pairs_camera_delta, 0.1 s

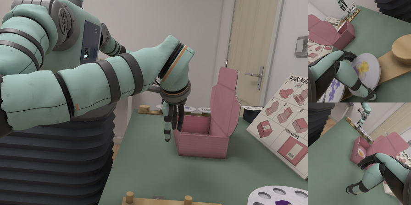R 44 68 560, -5 96 28, 35 -24 90, 59, tips 12 3 105, 18 75 106, 4 76 106. L 60 30 1210, -7 98 18, -25 -19 95, 81, tips 13 13 101, 18 -95 100, 3 -92 104. Base. Camera 1117, 8 -97 -21

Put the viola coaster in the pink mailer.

R: position x=+0 y=+0 z=+0 grip=+1 thumb thumb_x=+0 thumb_y=+0 thumb_z=+0 index index_x=+0 index_y=+0 index_z=+0 middle middle_x=+0 middle_y=+0 middle_z=+0 | L: position x=+2 y=-11 z=-3 rotation rx=+0.0 ry=+0.0 rz=+0.0 grip=-2 thumb thumb_x=-1 thumb_y=-15 thumb_z=+3 index index_x=+0 index_y=+13 index_z=+4 middle middle_x=+0 middle_y=+8 middle_z=+1 | base forward=+0 left=+0 turn_left=+0.0
